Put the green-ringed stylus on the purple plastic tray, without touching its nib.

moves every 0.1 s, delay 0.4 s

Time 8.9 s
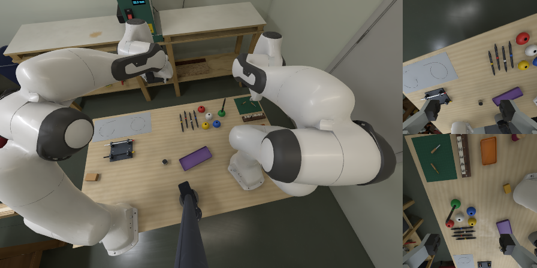C562 R567650397499600501510501400080e562570280 L443648416500600500599500487080e412574301

hold
L503501500499499499500
L507503500498497498500
L514506500496493497500
L522509500493489495500
L528512500491488494500
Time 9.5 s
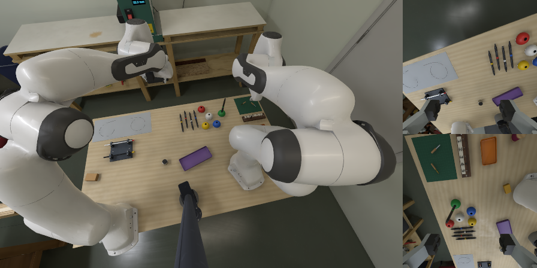C562 R566650397499600501510501400080e562570280 L443648416500600500599500488080e412574301

L529512501491487494500
L530512501491486493500
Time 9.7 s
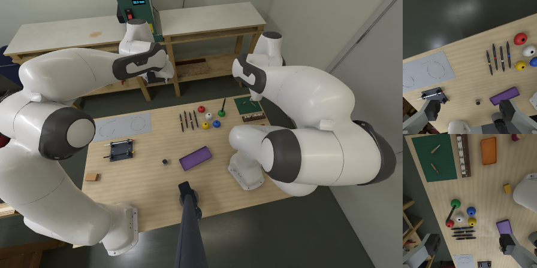C562 R567650397499600501510501400080e562570280 L445649416502600498600497491080e412575302

L529512501491486493500
L529512501491487493500
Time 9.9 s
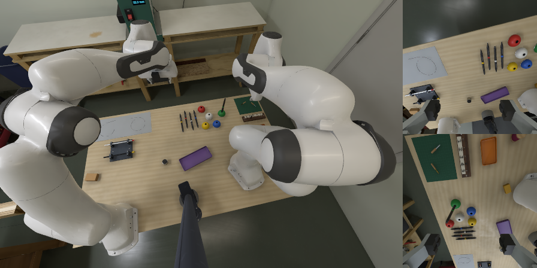C562 R566650397499600501510501400080e562570280 L451651416507599492600493501080e413577305

L530512501491487493500
L529512501491487493500
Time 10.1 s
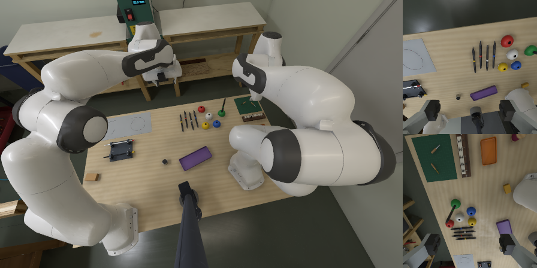C562 R566650397499600501510501400080e562570280 L458654416513598486599489512080e415581309

L529512501491487493500
L529512501491486493500
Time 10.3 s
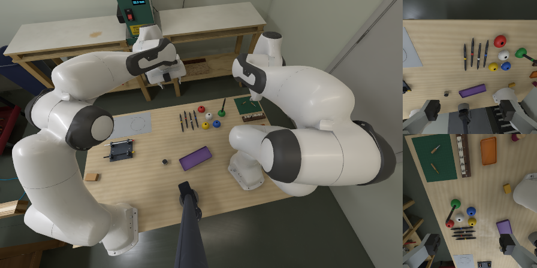C562 R567650397499600501510501400080e562570280 L464657416520596481596485524080e416585312

L529512501491486492500
L530512501491487492500
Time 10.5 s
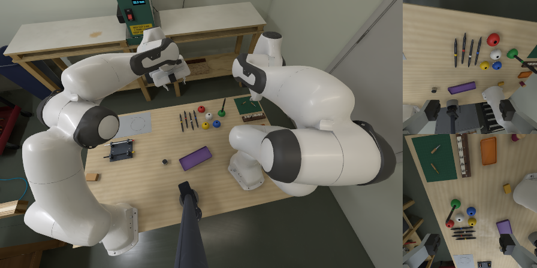C562 R567650397499600501510501400080e562570280 L471659416527594477592482535080e418590315

L529512502491487493465
L529512501491486493500
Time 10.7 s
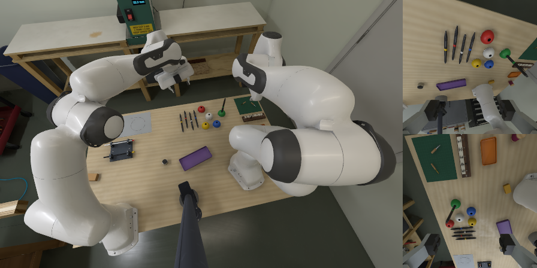C562 R566650397499600501510501400080e562570280 L477662416534590474587481546080e419594318

L529512501492486493500
L529512501492486493500
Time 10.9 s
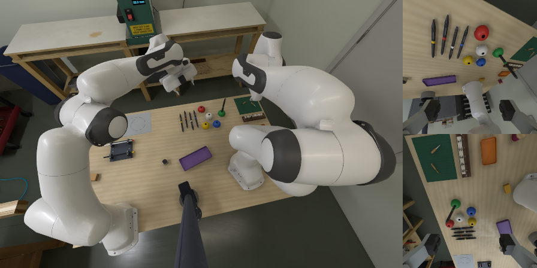C562 R567650397499600501510501400080e562570280 L484664417542586471580480557080e420598320

L529513501491486493500
L529513500491486493500
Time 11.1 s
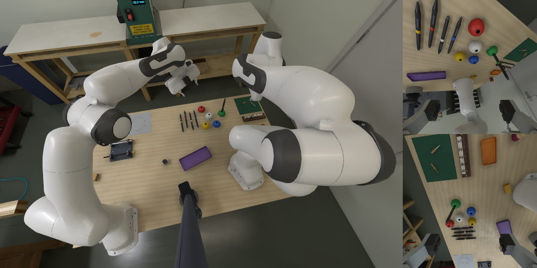C562 R566650397499600501510501400080e562570280 L490667417549582470573481566080e421602322

L529513500492486492500e509510501
L529512501492486492500
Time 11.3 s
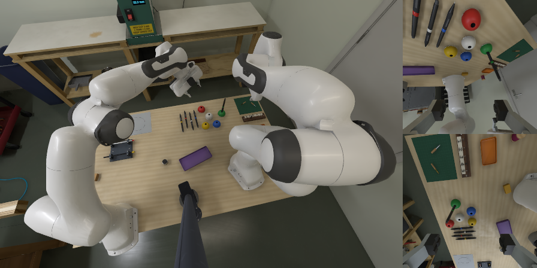C562 R566650397499600501510501400080e562570280 L497670417556577470564482575057e422605323

L529513500491486493500
L528513500491486493500
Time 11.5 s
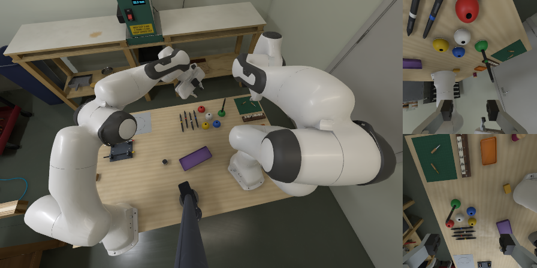C562 R566650397499600501510501400080e562570280 L504673417563572471554485583045e423608324

L528513499492486493500
L525512499493487494500
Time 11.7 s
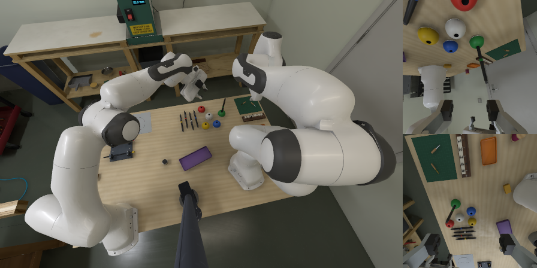C562 R566650397499600501510501400080e562570280 L510675417570566474544488589045e425610325

L522511498494489495500
L516508499495492496500
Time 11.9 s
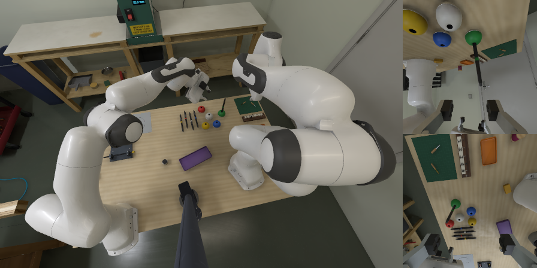C562 R566650397499600501510501400080e562570280 L517678417576560477534493594045e427613325

L510506499497495497500
L505502500499497498500
